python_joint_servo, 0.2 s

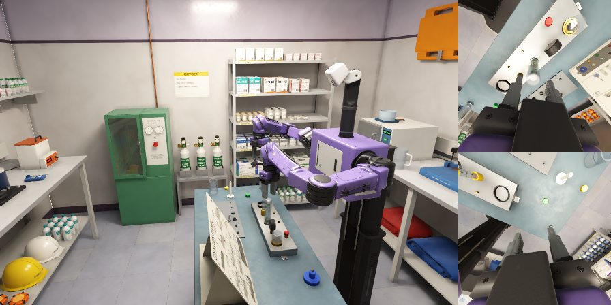R joints 152 96 47 133 -30 -135 61, 348 -351 261, 1 2 -100, 50 -86 -1, 52. L joints 87 17 97 104 -52 -118 -116, 408 -28 200, 1 0 -100, 89 46 0, 48. Torso joints 827. Base. Camera 850 1047 792, -22 -92 -32, -97 23 -1
right.servo_j([2.648, 1.671, 0.826, 2.316, -0.526, -2.357, 1.061])
right.gripper.move(0.052)
left.servo_j([1.521, 0.304, 1.689, 1.815, -0.900, -2.064, -2.030])
left.gripper.move(0.048)
torso.move(0.827)
base.move(0.000, 0.000, 0.000)

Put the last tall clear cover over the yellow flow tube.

right.servo_j([2.480, 1.973, 0.971, 2.357, -0.538, -2.615, 0.766])
left.servo_j([1.635, 0.397, 1.629, 1.875, -0.834, -1.987, -1.598])
base.move(0.000, 0.000, 0.001)
